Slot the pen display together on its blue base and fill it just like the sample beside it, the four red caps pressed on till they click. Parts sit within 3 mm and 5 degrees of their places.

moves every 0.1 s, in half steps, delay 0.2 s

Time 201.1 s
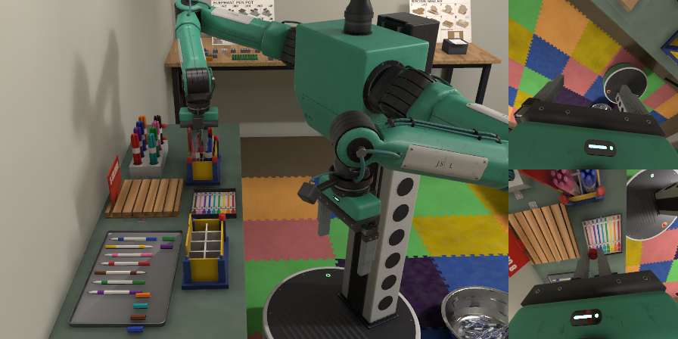C528 R459663587500600501600500505017e447582678 L538630424500600500455500589110e629596432

R496502390
R496502390
R498504389
R497508392
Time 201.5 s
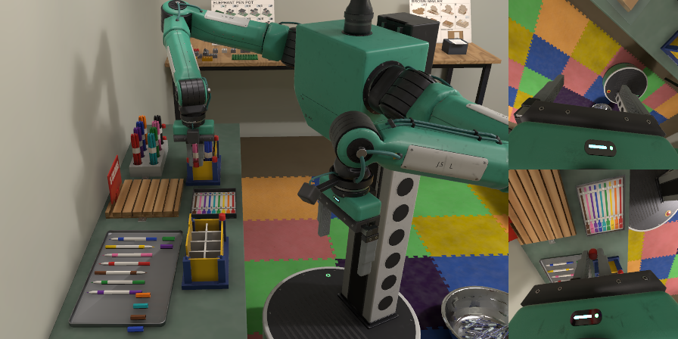C528 R458663563500600501600500505017e439580652 L538630424500600500455500589110e629596432

R495518394e502510395
R498528404e506512404
R498540424
R498548449
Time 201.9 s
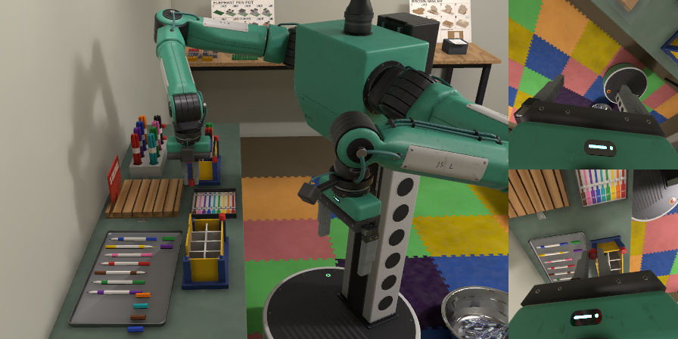C528 R457665540501600501600499505017e438582629 L538630424500600500455500589110e629596432

R498544476
R499536494
R499520502
R500508502
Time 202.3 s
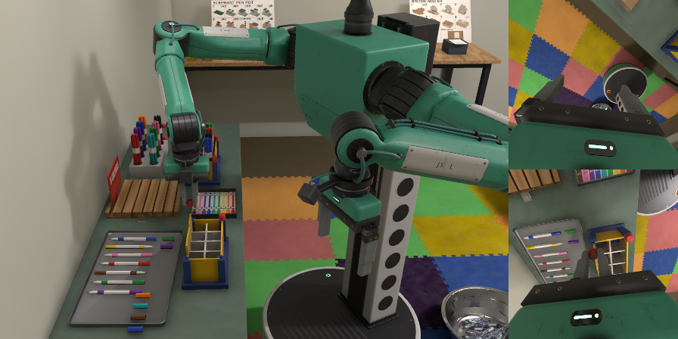C528 R457674530500600500600500505017e439588616 L538630424500600500455500589110e629596432

hold
hold
hold
hold
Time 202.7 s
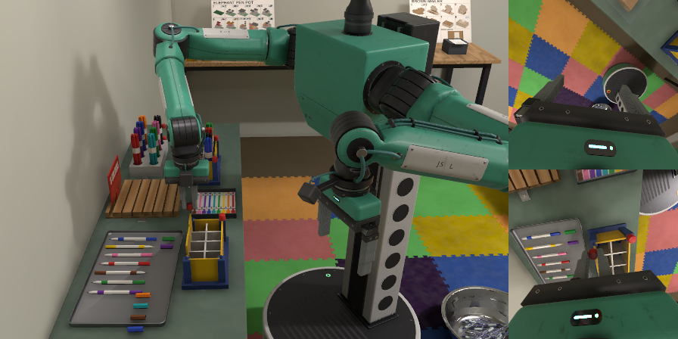C528 R457676530500600500600500505017e439590616 L538630424500600500455500589110e629596432

R501500506
hold
hold
hold
R501524504
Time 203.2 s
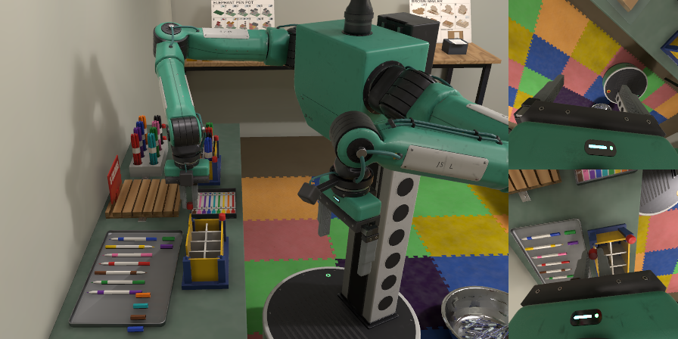C528 R457676530500600500600500505017e439590616 L538630424500600500455500589110e629596432

R501544504
R503544503
R502530501
R500522502
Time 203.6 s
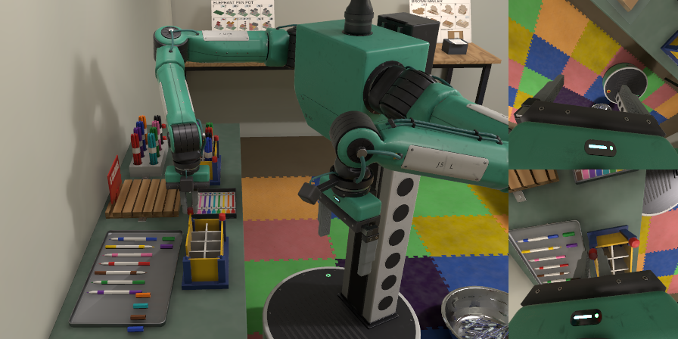C528 R457681530500600500600500505017e439592616 L538630424500600500455500589110e629596432

R501518504
hold
R500506502
hold
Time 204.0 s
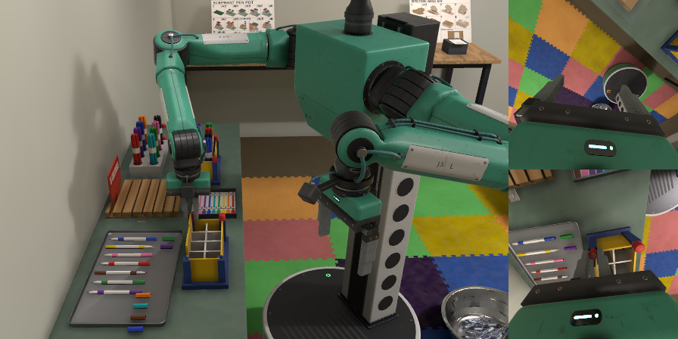C528 R457685530500600500600500505017e439595615 L538630424500600500455500589110e629596432

hold
R500504502500500500510
R500504502500500500508
R500504502
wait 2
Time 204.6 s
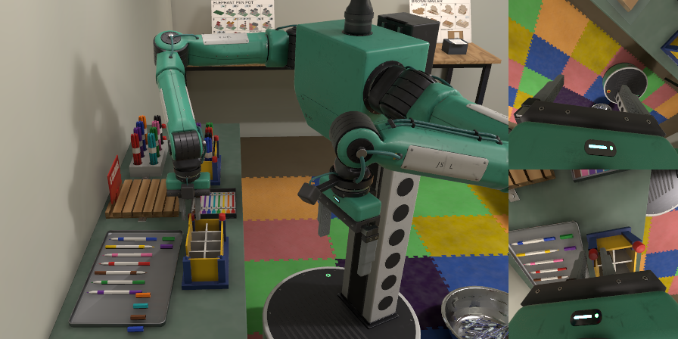C528 R457686530500600500600500505025e439596615 L538630424500600500455500589110e629596432

hold
hold
R501484504
R501470504
R501474504
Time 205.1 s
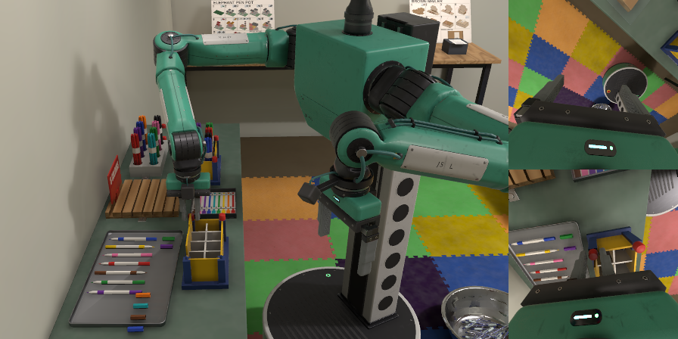C528 R457685530500600500600500505025e439596615 L538630424500600500455500589110e629596432

hold
hold
R500502502500500500475
R500502502
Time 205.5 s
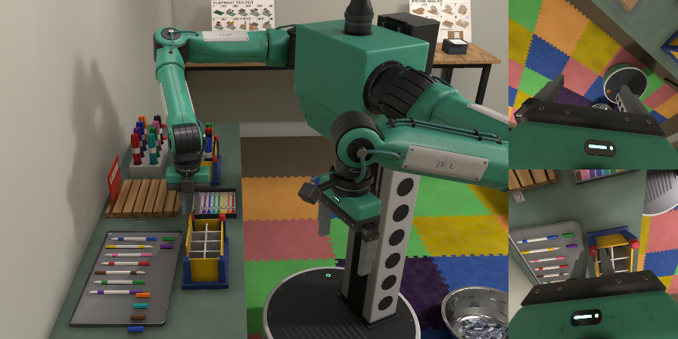C528 R457681531500600500600500505025e438593616 L538630424500600500455500589110e629596432

hold
hold
hold
R500508502
R500514502
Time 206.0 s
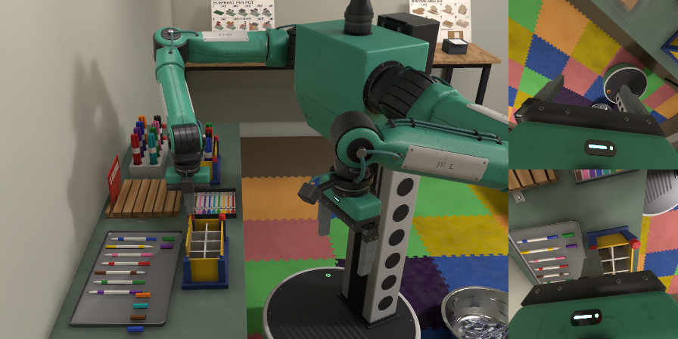C528 R457681531500600500600500505000e438593616 L538630424500600500455500589110e629596432

hold
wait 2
R501516504
R501526504
R501534504e502504491
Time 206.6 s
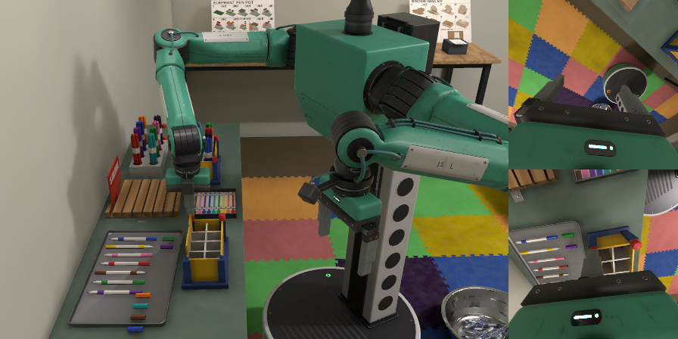C528 R457682531500600500600500505000e439594615 L538630424500600500455500589110e629596432

R501538504500500500500e502504491
Re501512496
hold
R501538504
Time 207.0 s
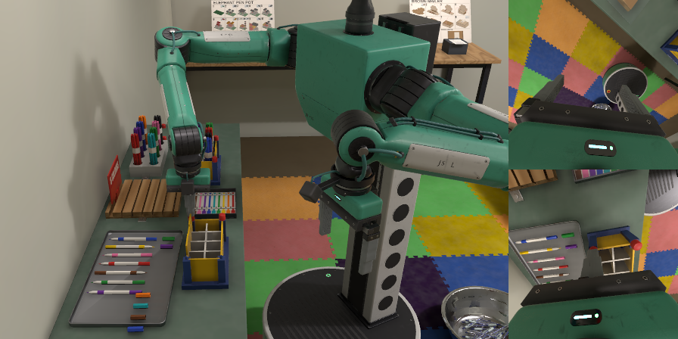C528 R457682531500600499600500505000e439593615 L539630424499600500455500589110e629596432

hold
R501534504
R501512504
R501486504
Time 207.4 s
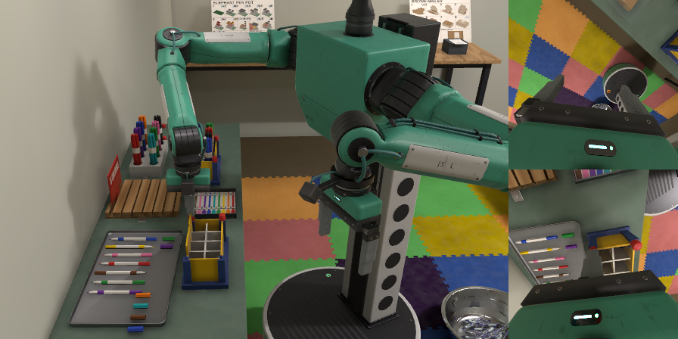C528 R457682531500600500600500505000e439594615 L539630424499600500455500589110e629597432

R498452511
R497422523498498500500
R490424552498494500500
R481446576500490500530
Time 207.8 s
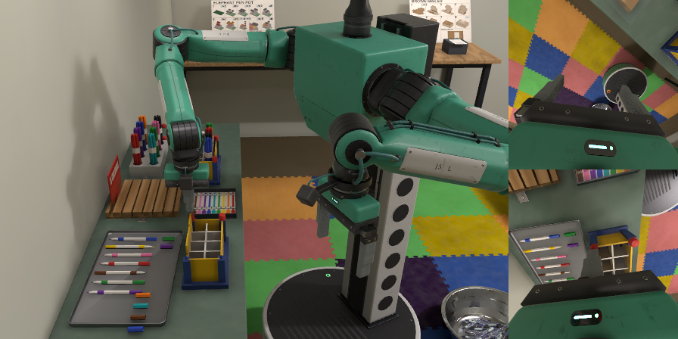C528 R457676531500600500600500505000e439591616 L538631423500600500455500589110e629597432

R474470597500488500500e495470594
R470486606500486500500e499478607
R469498612500486500500e505486608
R470504614502486500500
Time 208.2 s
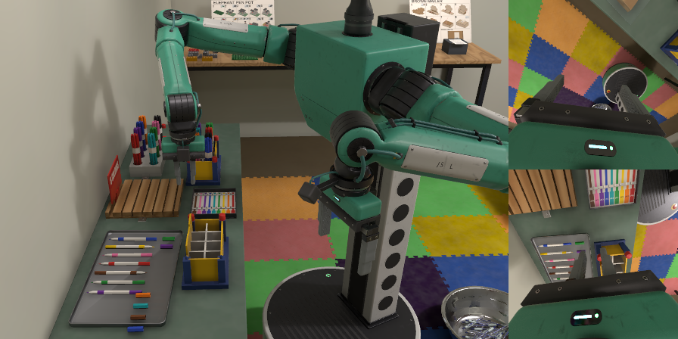C528 R452666548500600499599500513030e437583633 L538630424500600500455500589110e629597432

R471502612502486500500
R469504612500486500500
R469504612500486500500e531504614
R470504614502486500500e538500608
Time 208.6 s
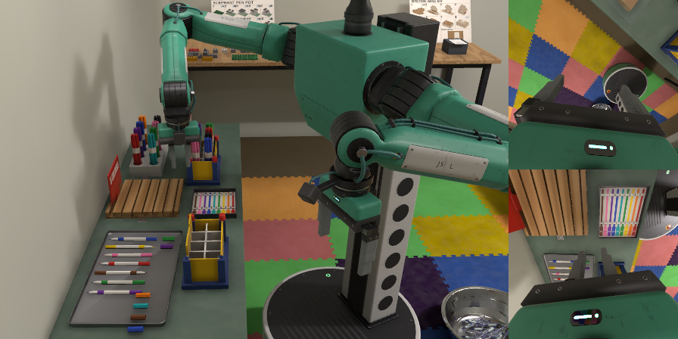C528 R446666571500600500597500523030e439583657 L538630424500600500455500589110e629597432

R469504612502484500500e543504605
R469504612500484500500e552508605
R470504614500486500500
R469504612500486500500
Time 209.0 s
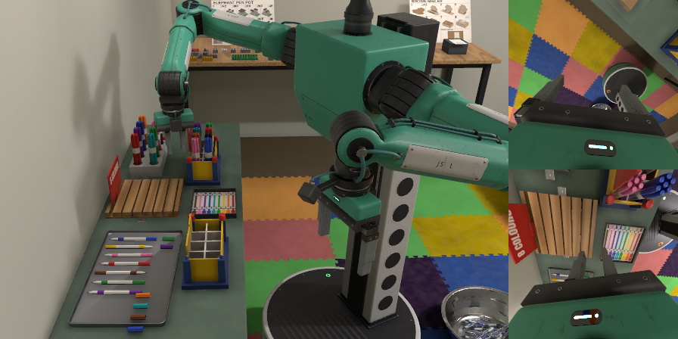C528 R439666594500600499594500534030e447585681 L538630424500600500455500589110e629597432

R469504612502486500500
R469504612502486501500
R469504610500486502500
R471504612500486500500
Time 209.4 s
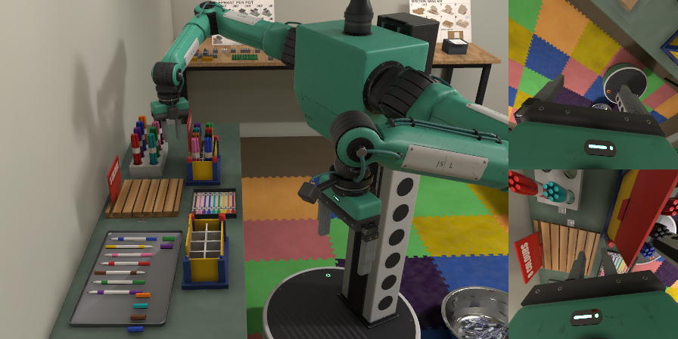C528 R433666618500600499590500543030e461589702 L538630424500600500455500589110e629597432

R471504612502486500500
R469504612502486500500
R469506612500486500500
R469504612500486500500
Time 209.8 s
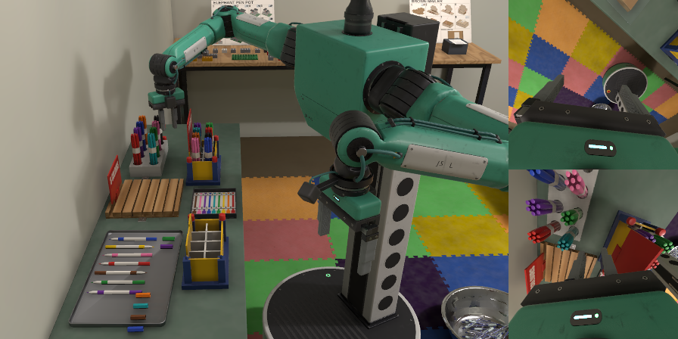C528 R426667641500600499585500552030e476595716 L538630424500600500455500589110e629597432

R471504610502486501500
R471504610502484501500
R471504610500484500500
R471504612500486500500e534516514
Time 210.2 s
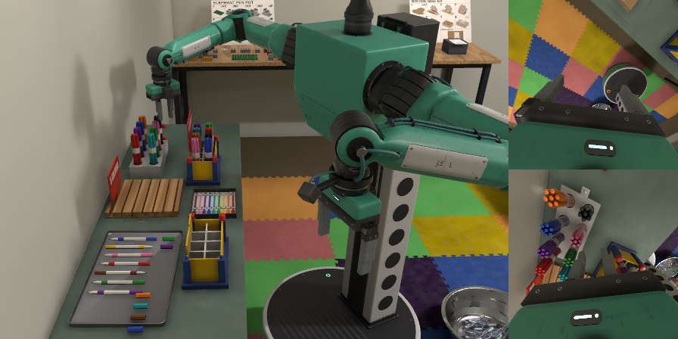C528 R419667664500600500579500561030e488600725 L538630424500600500455500589110e629596432

R469512610502486500500e527516510
R470522606502486500500
R473544595500488502500
R480568581500490502500
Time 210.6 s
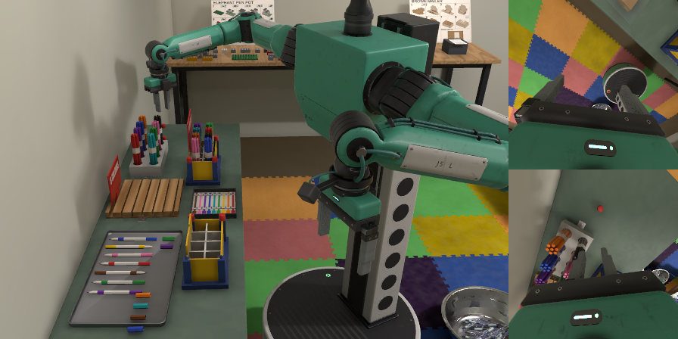C528 R413669688501600499572500569030e496603728 L538630424500600500455500589110e629597432

R487588557502492501500
R491598533
R497594513500498500500
R501582504
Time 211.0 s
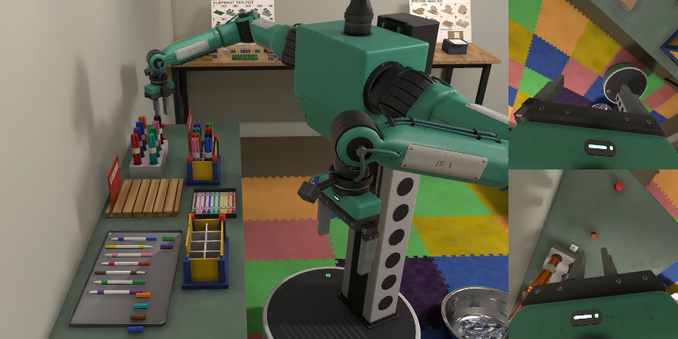C528 R409683703500600500568500574030e495603728 L538630424500600500455500589110e629597432

R502560500
R502540500500500502500
R502520500
hold
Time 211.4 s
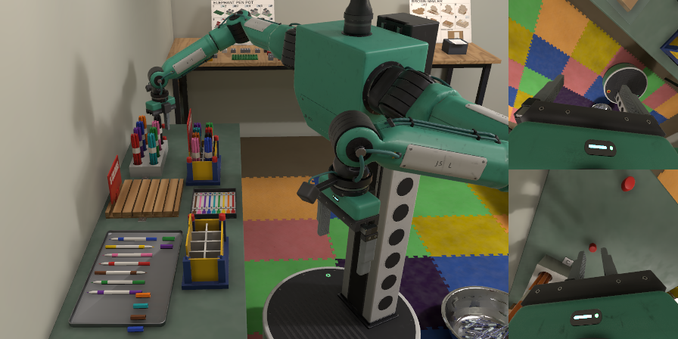C528 R408698704501600499567500574030e488602725 L538630424500600500455500589110e629597432

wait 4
R501500498
hold
hold
R502502500
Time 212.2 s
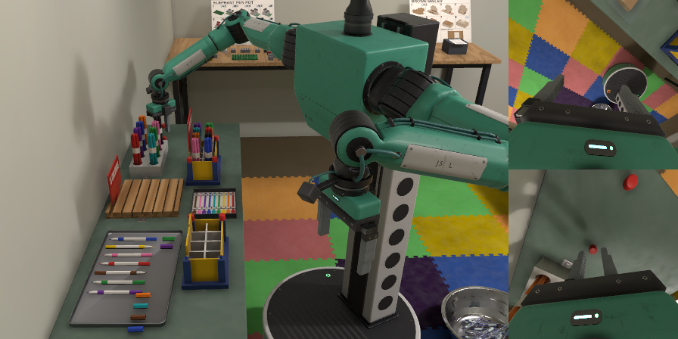C528 R408700704500600500567500574030e488602724 L538630424500600500455500589110e629597432

hold
R502506500
R502524500
R501542498
R500536498
R500520500
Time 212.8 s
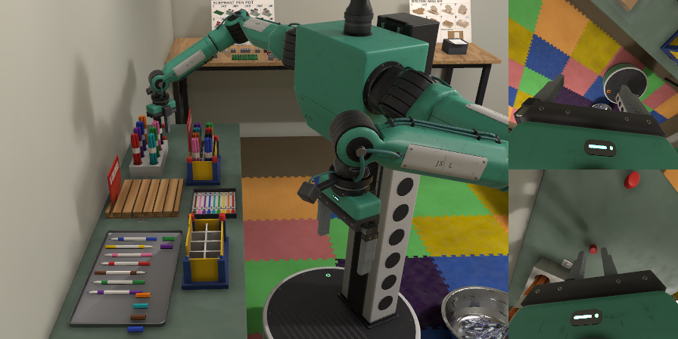C528 R408702703500600500567500574030e487602724 L538630424500600500455500589110e629597432

R502508501
hold
hold
R500500500500500500470
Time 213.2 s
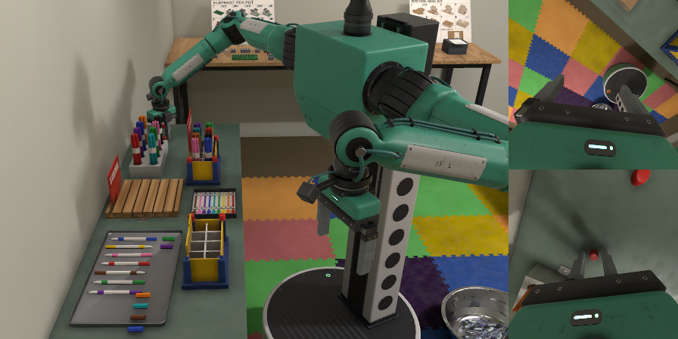C528 R408707703500600500567500574030e484602722 L538630424500600500455500589110e629597432

hold
hold
hold
hold
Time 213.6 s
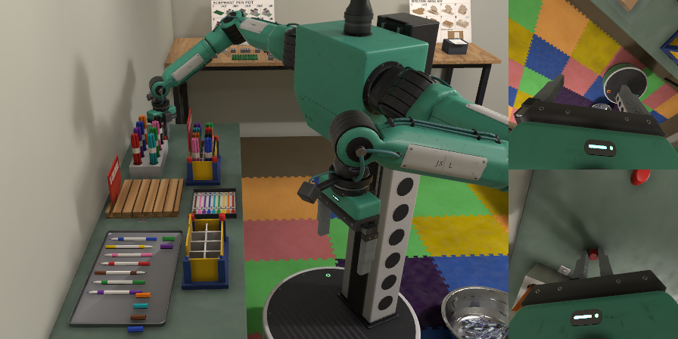C528 R408707703500600500567500574020e484602722 L538630424500600500455500589110e629597432

hold
R502478500
R502448500
R502420501
R503402497
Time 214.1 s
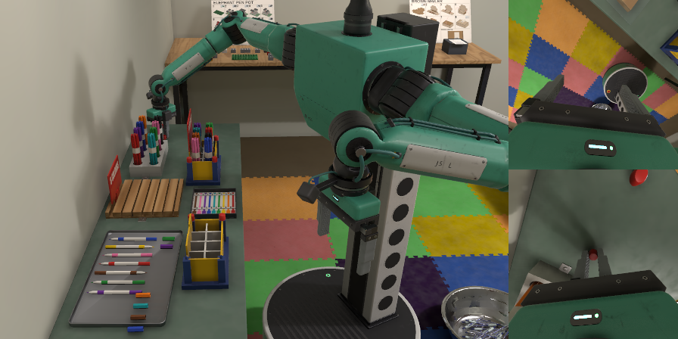C528 R408704703500600500567500574017e485602723 L538630424500600500455500589110e629597432

R508396490
R513398478500502500500
R523412458500506500500
R535428438500508500500
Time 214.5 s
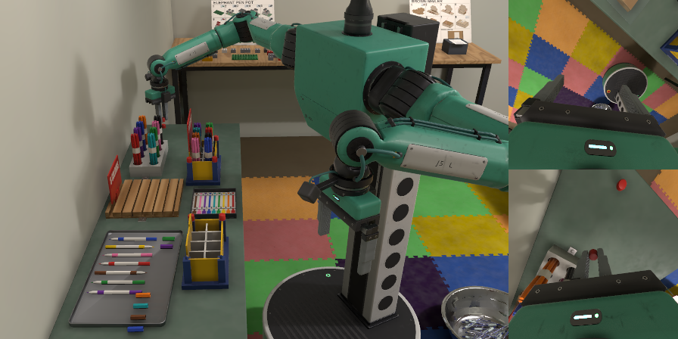C528 R409683702500600500567500574017e494602727 L538630424500600500455500589110e629597432

R542452418500508498500
R545476405500510498500
R543492397500510500500
R541502396500510500500
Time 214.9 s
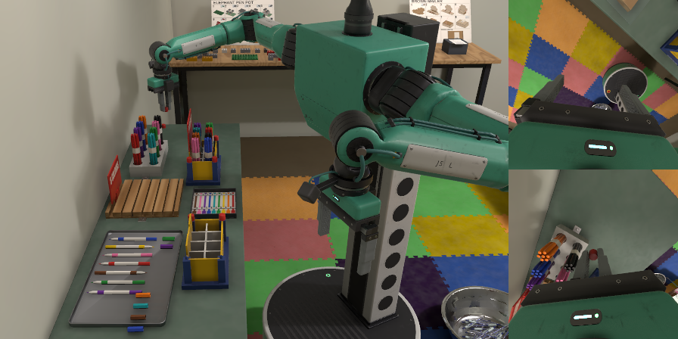C528 R416670688500600500571500570017e499603730 L538630424500600500455500589110e629597432

R539504394500512500500
R536504393500512498500
R532504392498512499500
R530504392498512500500
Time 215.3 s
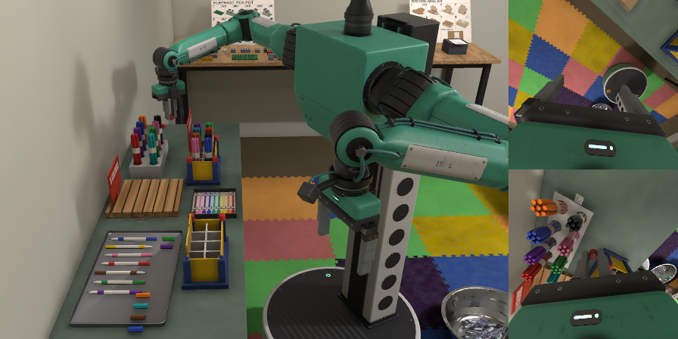C528 R425670666500600501577500564017e494602728 L538630424500600500455500589110e629597432

R527504391498512500500
R526504391498510500500e429482451 Le496496501
R523504390500510500500
R521502390500512500500
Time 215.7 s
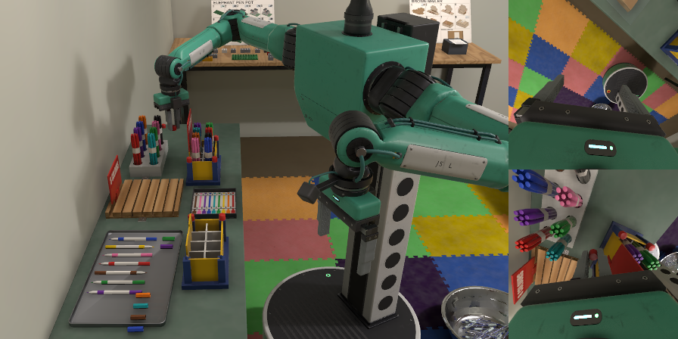C528 R430670643500600500582500557017e482600721 L538630424500600500455500589110e629597432

R521504390498512500500
R522504392498512500500
R519502391498512500500e429484416
R519504391500512500500 Le496494499
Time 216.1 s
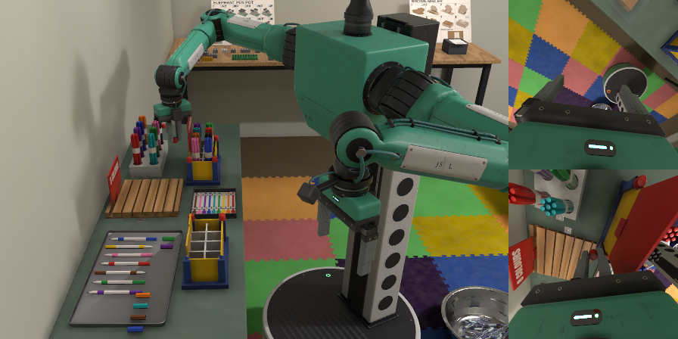C528 R434671619500600500587500550017e466597708 L538630424500600500455500589110e629597432

R517504391500510500500
R519504391498510500500
R520506393498512500500
R520502393498512500500
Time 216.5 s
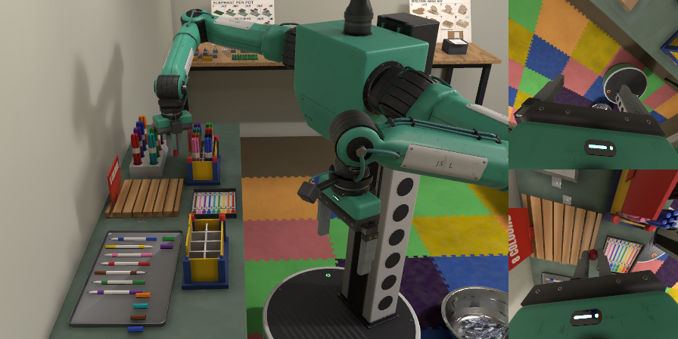C528 R438671596500600501590500543017e450593688 L538630424500600500455500589110e629597432

R519502391498510500500
R519504391498510500500
R520504393500512500500
R520502393500512500500
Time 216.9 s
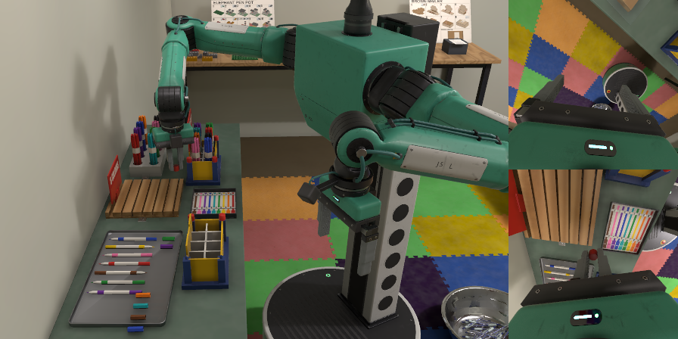C528 R442672573500600500594500535017e441594666 L538630424500600500455500589110e629597432

R522504392498512500500e490494387
R522504392498512500500
R522502392499510502500
R524502394498510500500
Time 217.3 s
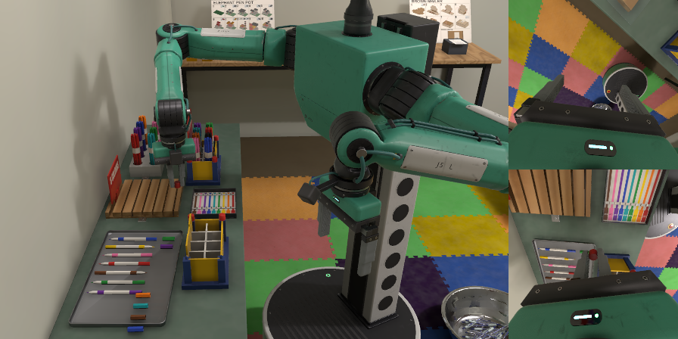C528 R446672549500600500596500527017e436596642 L538631424500600500455500589110e629597432

R524504394498512500500
R522504394498512500500
R524504394498512500500
R526504393498512500500
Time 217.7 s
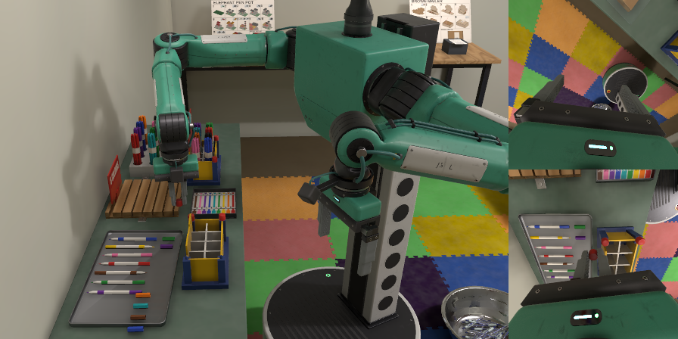C528 R451673526500600500598500518017e438597619 L538630424500600500455500589110e629597432

R527504397499510502500
R524506402499510502500
R520508413498510500500
R518510430498508500500
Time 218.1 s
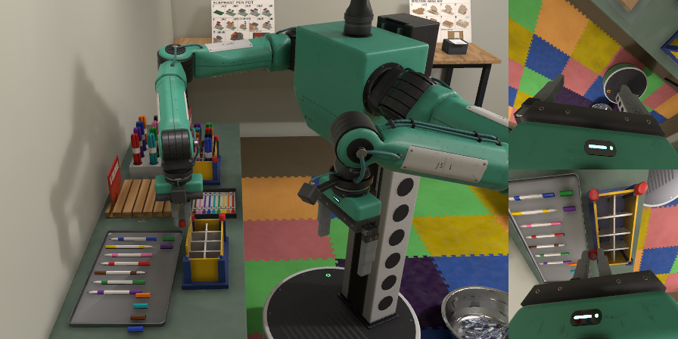C528 R456673503500600500599500511017e444600597 L538630424500600500455500589110e629597432

R511510452
R507512470500502500500
R503508487500502500500
hold
